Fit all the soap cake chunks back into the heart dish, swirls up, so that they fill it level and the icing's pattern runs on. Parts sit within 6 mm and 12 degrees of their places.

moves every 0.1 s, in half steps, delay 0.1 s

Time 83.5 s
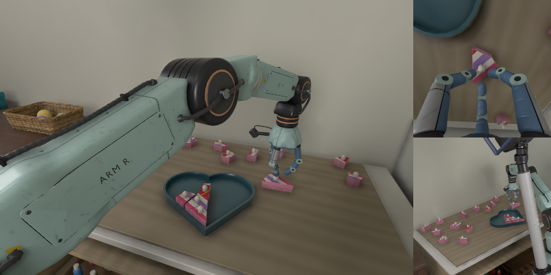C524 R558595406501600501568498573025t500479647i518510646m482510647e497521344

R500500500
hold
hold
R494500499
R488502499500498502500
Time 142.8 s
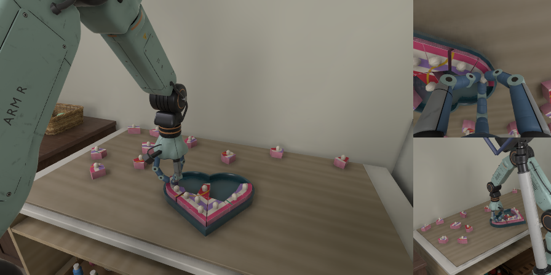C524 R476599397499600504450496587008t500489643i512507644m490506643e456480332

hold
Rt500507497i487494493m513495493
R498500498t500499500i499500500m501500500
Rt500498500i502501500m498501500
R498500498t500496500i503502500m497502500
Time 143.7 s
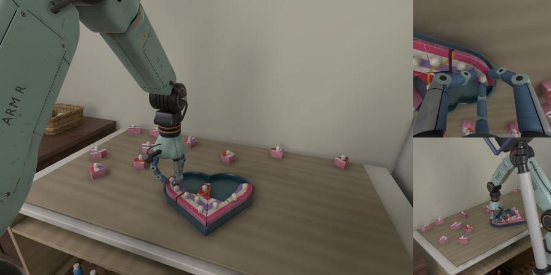C524 R475598397499600503450496587031t500477645i521512645m480511645e456479331

R504472531504496499500t500509501i492495501m508496501
R506480561510492497500t500512500i490494500m510495500
R509490588515490496500t500512500i489494500m511494500
R511498604519490494500t500503499i495498498m505497498
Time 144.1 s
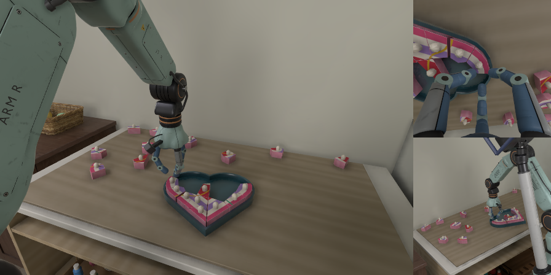C524 R476592404500600507448494585024t500481647i518510647m482511647e455479331

R512500612521488495500t500510495i486492493m514492493
R512500610521488493500t500502499i497498498m503498498
R512500610523490493500t500510496i489493494m511493494
R511502608523490493500t500515493i483490489m517490489
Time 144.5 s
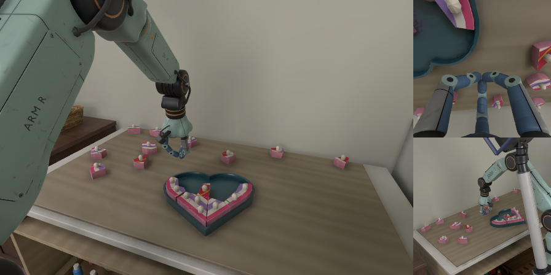C524 R479592430503597522439484578002t500490644i507504643m492504643e457490344

R512502612521488491500t500498503i503502504m498501504
R512502614521488491500t500497502i503502503m497502503
R512502612521490491500t500497502i503502503m497502503
R513500608521490491500i502501501
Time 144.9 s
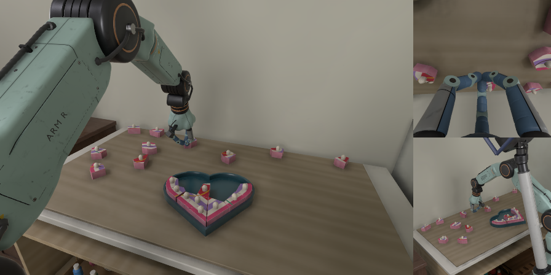C524 R481592452506593535433478571002t500490646i508504645m492504645e458500352

R511502606522490489500
R511504602521490491500
R508508580517492494500
R507510555513496496500
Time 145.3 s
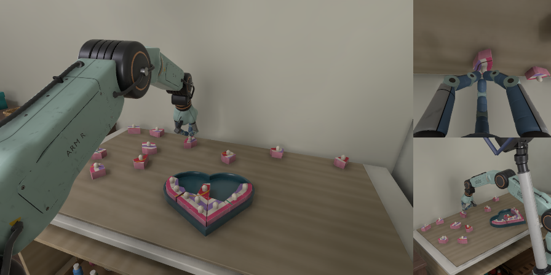C524 R483592478509586550426473561005t500489646i510505646m491505646e459522364

R504508533508498497500
R500504514
hold
hold
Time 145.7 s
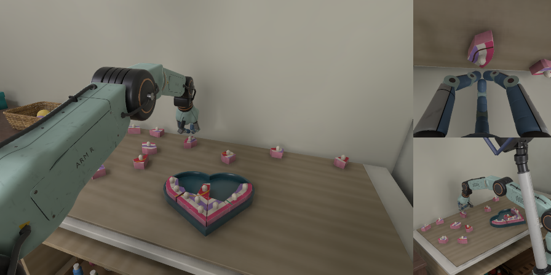C524 R484594484510584553424471559006t500489646i510505646m491505646e459528366

hold
R501504504
R501508508502498500500
R501520508
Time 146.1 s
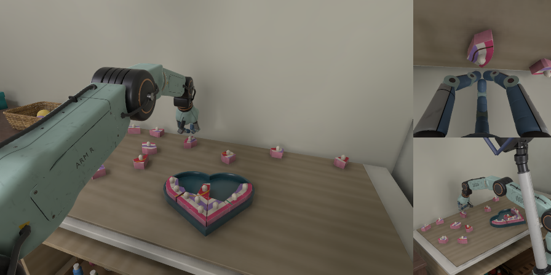C524 R484594484510584554424471559006t500489646i510505646m491505646e459529366

R503528506
R501526504
R500520500498500500500
R496508485494500501500
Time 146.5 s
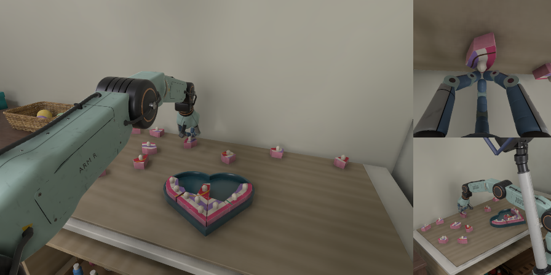C524 R484599486509584554424471558005t500489646i510505646m491505646e459534368

R492504469486500502500
R488502450473500505500t500498501
R486502436465500506500
R483502427463500507500t500497502
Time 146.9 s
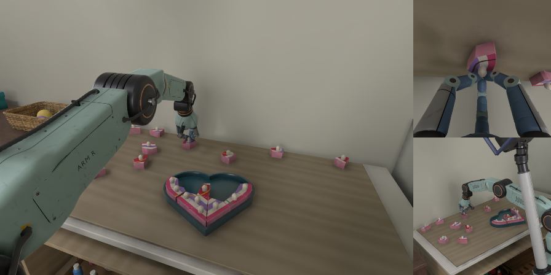C524 R482600479508589545424476561004t500491646i509506646m491505646e459530367

R481502423463500507500t500496502i501500501
R481502423463500507500
R485504430465500508500
R489504442469500506500t500497501
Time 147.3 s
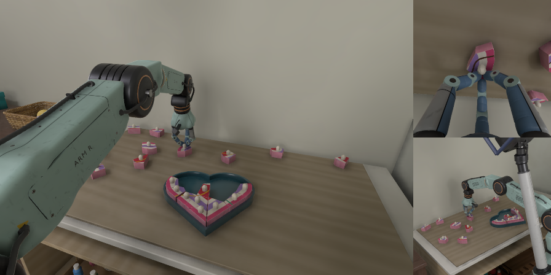C524 R478600460503598517425491566006t500489647i510506647m491505646e458526365

R493500459475500505500t500491501i505503500m495503500
R495488479t500486500i508505499m492505500
R499474494t500487500i507504500
R498472488496500501500t500495499
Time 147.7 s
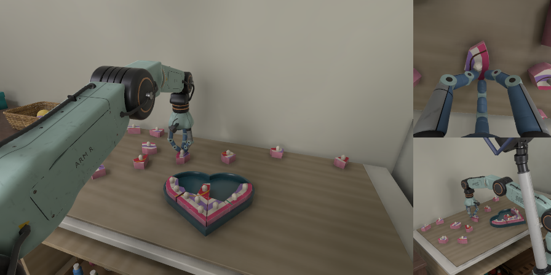C524 R477598453500600504425498566020t500479647i515508646m486508646e458527366

R497482479t500502499
R496490483t500504500m499501500
R499494492
R500500498
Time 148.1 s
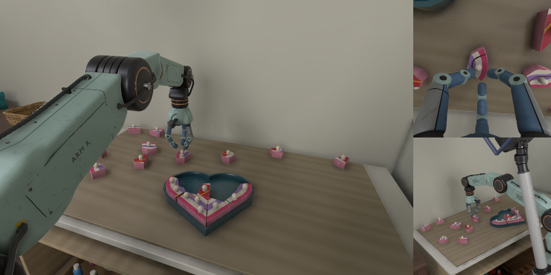C524 R476595450499600502425498566025t500478647i517510647m483510646e458521364

Rt500501500
hold
hold
R503500490498502500500
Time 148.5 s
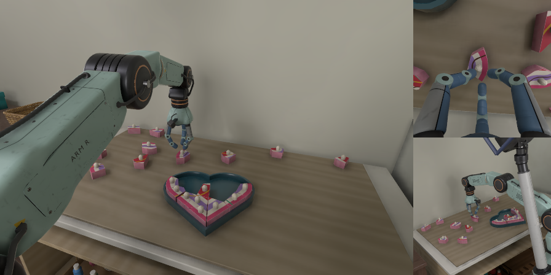C524 R476595449499600502425498566024t500479647i517510647m482510646e458521364

R508500483
R508500487498500500500
R503500494
hold
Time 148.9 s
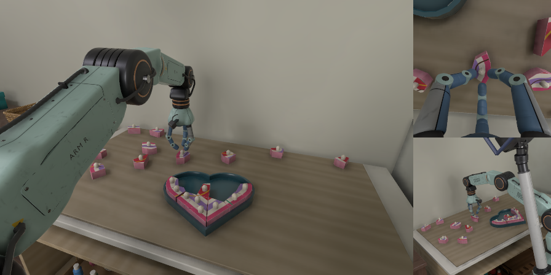C524 R478595447500600501426499567024t500479647i517510647m482510646e459519363

R500500500
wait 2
R500516500
R500530500t500501500i499499500
R500530500t500505498i494497497m505497498
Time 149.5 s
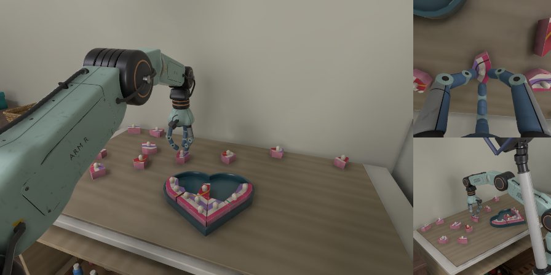C524 R478596447500600500426500567024t500479647i517510647m482510646e459519363

R500524500t500501500i499499500m500499500
Rt500504498i494497497m506497497
Rt500507498i491495496m509495496
R500506500t500509496i488493493m512493494
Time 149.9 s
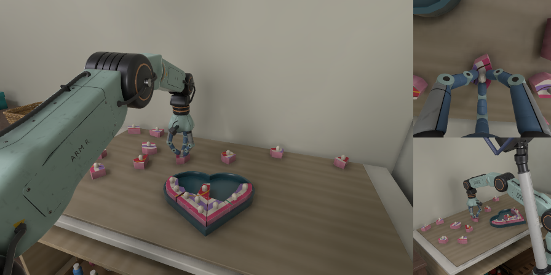C524 R478601447500600500426500567018t500483645i514508645m485509645e459521364

Rt500514493i481489488m518490489
Rt500516490i477487483m522487484
Rt500516491
Ri478488484
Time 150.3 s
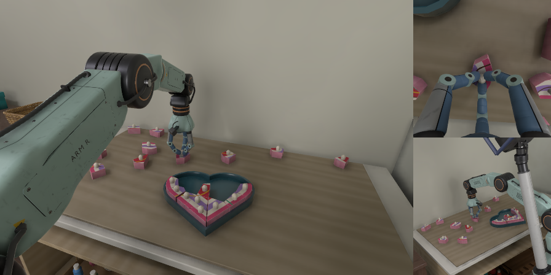C524 R478601447500600500426500567008t500488643i510505644m489506643e459521364

hold
hold
R501486490500506500500
R503470476500516500500
R509464445500536500500
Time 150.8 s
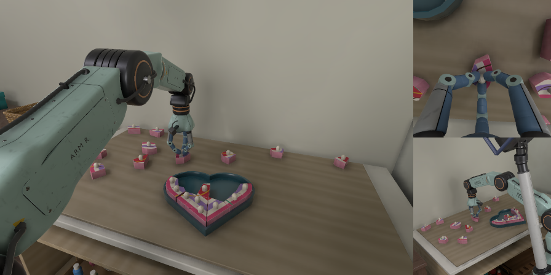C524 R478598445500600500429500571008t500487644i510506644m489506643e459516361

R515470413500554500500
R517476397500564500500
R517482393500566500500
R516486403498560502500
